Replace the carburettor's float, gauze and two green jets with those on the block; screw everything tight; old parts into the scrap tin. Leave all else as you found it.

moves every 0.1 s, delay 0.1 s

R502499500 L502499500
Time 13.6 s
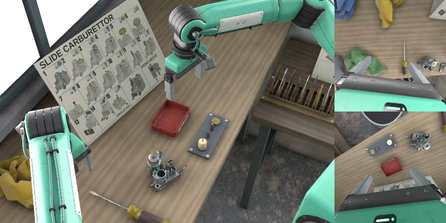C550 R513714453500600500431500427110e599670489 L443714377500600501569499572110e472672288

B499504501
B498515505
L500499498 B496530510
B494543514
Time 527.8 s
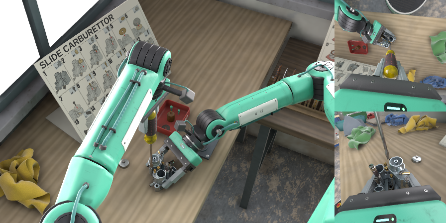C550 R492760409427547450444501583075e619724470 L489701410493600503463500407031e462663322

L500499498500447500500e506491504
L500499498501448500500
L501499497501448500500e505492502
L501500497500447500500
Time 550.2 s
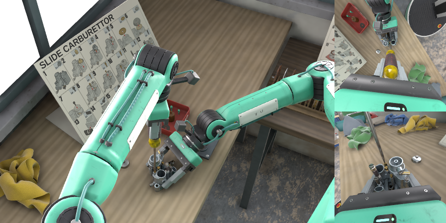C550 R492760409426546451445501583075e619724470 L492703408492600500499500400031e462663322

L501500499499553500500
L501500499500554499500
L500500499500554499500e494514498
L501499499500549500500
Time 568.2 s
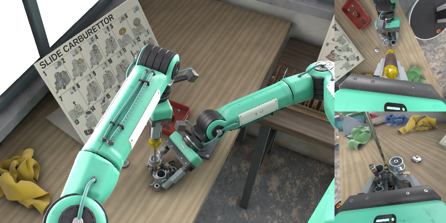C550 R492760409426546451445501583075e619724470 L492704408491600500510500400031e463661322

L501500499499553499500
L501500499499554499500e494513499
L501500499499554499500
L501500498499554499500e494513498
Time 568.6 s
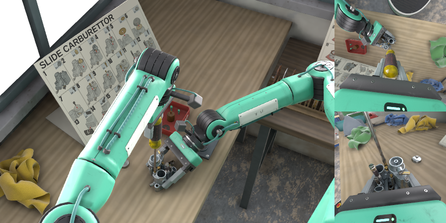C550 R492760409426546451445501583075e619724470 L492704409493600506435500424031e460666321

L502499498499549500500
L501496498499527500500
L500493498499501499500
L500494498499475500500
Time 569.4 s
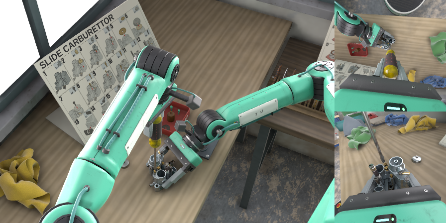C550 R492760409426546451445501583075e619724470 L493702408492600503460500408031e462664322

L499498498500447500500e507489503
L500499497500447500500
L501499498501448500500
L501499498501448500500e506491503
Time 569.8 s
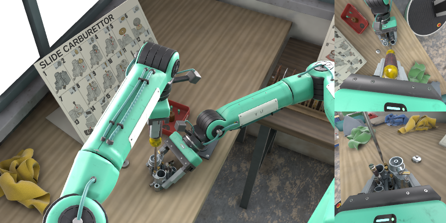C550 R492760409426546451445501583075e619724470 L492702408493600497537500407031e464659323

L501499498500447500500
L501499498500448500500e505491501
L501500498501448500500
L501500498501448500500e504492499
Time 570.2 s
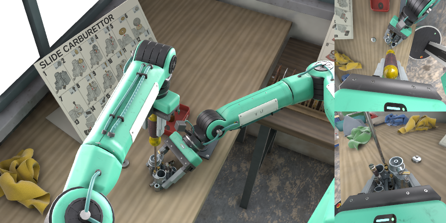C550 R492760409426546451445501583075e619724470 L493702408497600493592500461031e466655323

L501500498500447500500
L501500499500447500500e504492498
L501499499501451500500
L501500498501470500500
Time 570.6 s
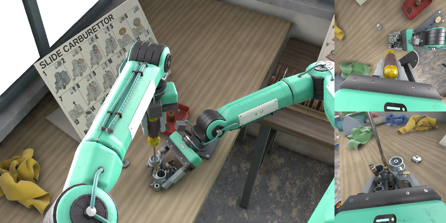C550 R492760409426546451445501583075e619724470 L493703408503600493593500536031e468651321

L500500498500489500500
L499500498
L499500497
L498500496
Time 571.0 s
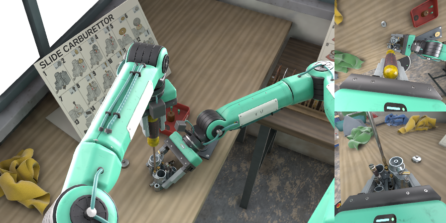C550 R492760409426546451445501583075e619724470 L493703408504600494589499545031e468651321

L498500496
L500501498
L502501499
hold
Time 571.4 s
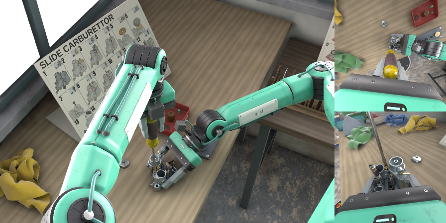C550 R492760409426546451445501583075e619724470 L493704407504600494589499545031e467651320

hold
hold
L500500498500522500500e500504504
L500500499499545500500
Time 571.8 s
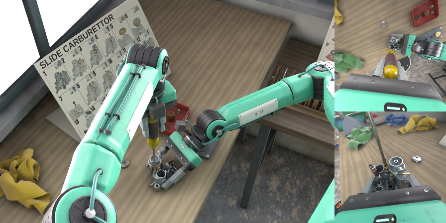C550 R492760409426546451445501583075e619724470 L493704407502600493594500534031e467651321

L500500499499554500500e497512507
L499500499500554499500
L499500499500554499500e495512503
L500500499500553499500
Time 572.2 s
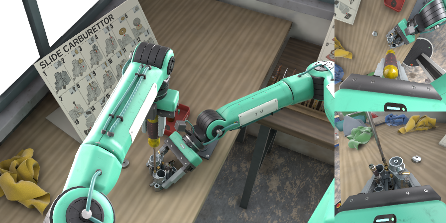C550 R492760409426546451445501583075e619724470 L492704408496600493589500455031e466656323

L500500499500553500500e495511501
L500500499500554499500
L500500499499554499500e494512499
L501500499499554499500
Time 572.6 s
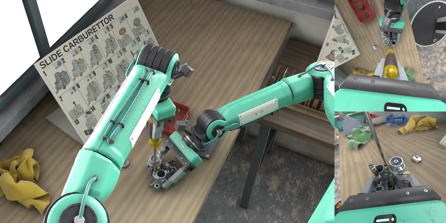C550 R492760409426546451445501583075e619724470 L492704408492600498529501404031e464660322

L501500499499554499500e494512499
L501500499499553499500
R500499499 L501500499499553499500
L501500499499554499500e494513498
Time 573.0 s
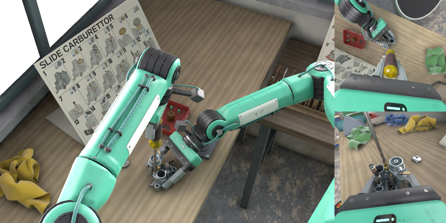C550 R492760409427546451444501583075e619724470 L492704408492600505452500413031e461665321

L501500499499554499500
L502499498499549499500
L501496498499527499500
L500493498499501500500
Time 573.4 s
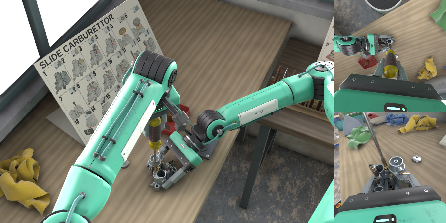C550 R492760409427546451445501583075e619724470 L493704408497600508409500459031e459670321

L500494498500475500500e505489503
L500497498500456500500e506487502
L499498498500449500500
L500498498500448501500e507488504
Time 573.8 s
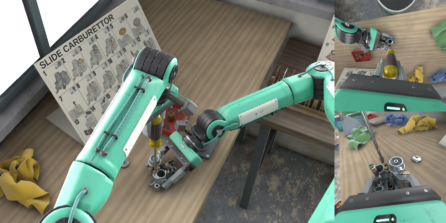C550 R492760409426546451445501583075e619724470 L492702408494600504443500418031e461665321

L500499498500448501500
L500498498501448501500
L500499497501447500500e506491503
L501499497501447500500
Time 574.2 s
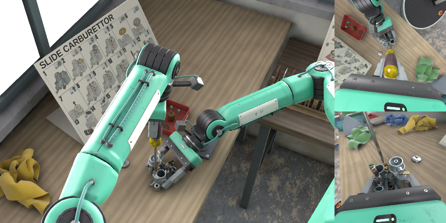C550 R492760409426546451445501583075e619724470 L492702408492600499518500402031e464660322

L501499498500448500500e506491503
L501499498500448500500
L501499498501447500500e505492501
L501500498501448500500
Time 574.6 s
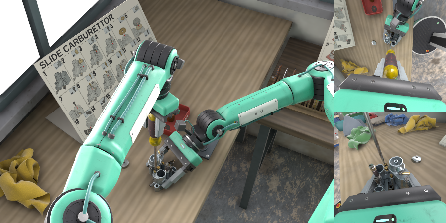C550 R492760409426546451445501583075e619724470 L493703408495600494583500444031e466656323

L501500498500448500500e504492500
L501500498500448500500
L502500499501447500500e504491497
L501499499501451500500
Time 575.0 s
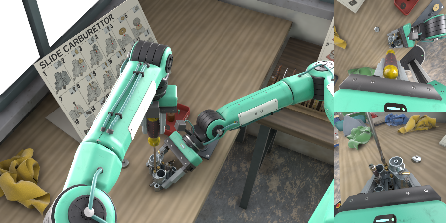C550 R492760409426546451445501583075e619724470 L493703408501600492598500519031e468652322

L501499499500470500500
L500500498500489500500
hold
L498500497
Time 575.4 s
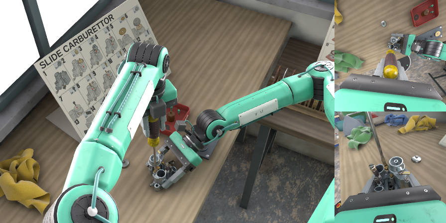C550 R492760409426546451445501583075e619724470 L493703408504600493589500545031e468651321

L498500496
L498500496
L500500498
L501501499
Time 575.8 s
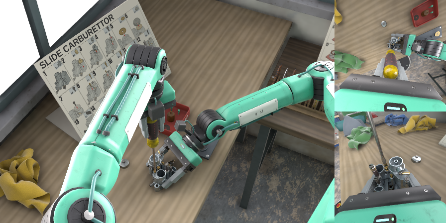C550 R492760409426546451445501583075e619724470 L493704407504600494589499545031e467651320

hold
hold
hold
L500500499500522500500e500504505
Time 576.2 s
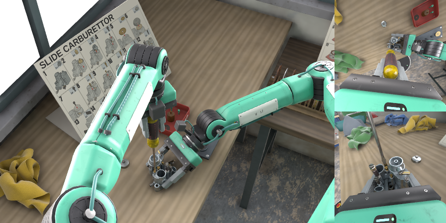C550 R492760409426546451445501583075e619724470 L493704407504600494589499545031e467651320

L500500499500545500500
L500500499500553500500e498510507
L500500499500553500500
L500500499500554500500
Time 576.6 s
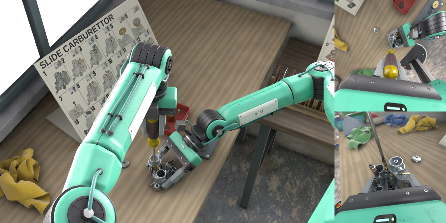C550 R492760409426546451445501583075e619724470 L493704407497600493597501474031e467654322

L499500499500554499500e495513503
L499500499500553499500
L500500499500554499500e494511500
L500500499499554499500
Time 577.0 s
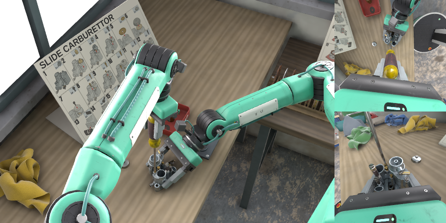C550 R492760409426546451445501583075e619724470 L492704408492600497548501412031e464659323

L501500500499553499500
L501500499499553499500e494512499
L501500499499554499500
L501500499499554499500e494513498
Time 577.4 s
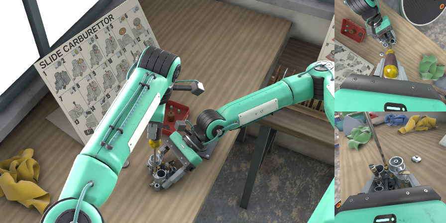C550 R492760409426546451445501583075e619724470 L492704408491600503470500405031e462664322

L501500499499554499500
L502500499499554499500e495513500
L502499499499549499500
L501496498499527499500
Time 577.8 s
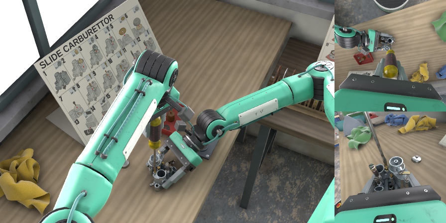C550 R492760409427546451445501583075e619724470 L493704409495600508411499454031e459668321

L500494498499501499500
L499494498500474500500
L500497498500456501500e506488503
L500498498500449501500
